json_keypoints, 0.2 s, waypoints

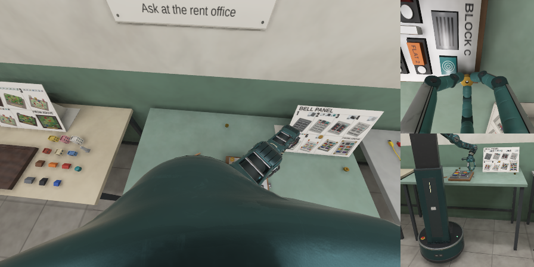R 293 -388 908, 0 -1 -100, 76 -64 1, 16, tips 0 -16 151, 13 8 151, -16 9 151. Base. Head -7 62. Camera 94 -8 1707, 47 -5 -88, -12 -99 0
{"arm": {"points": [292.7, -387.2, 1028.4, 279.2, -376.4, 908.2, 307.0, -399.8, 908.5], "thumb": [0.0, -16.0, 151.2], "index": [13.4, 7.7, 151.5], "middle": [-15.5, 9.0, 151.4]}, "base": [0.0, 0.0, 0.000], "head": [-0.117, 1.083]}

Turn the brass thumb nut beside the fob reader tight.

{"arm": {"points": [292.1, -388.1, 1030.2, 283.9, -368.6, 910.1, 300.0, -409.6, 910.4], "thumb": [0.0, 12.6, 132.6], "index": [-21.5, -12.2, 121.5], "middle": [20.0, -11.8, 121.2]}, "base": [-0.2, 0.0, -0.001]}
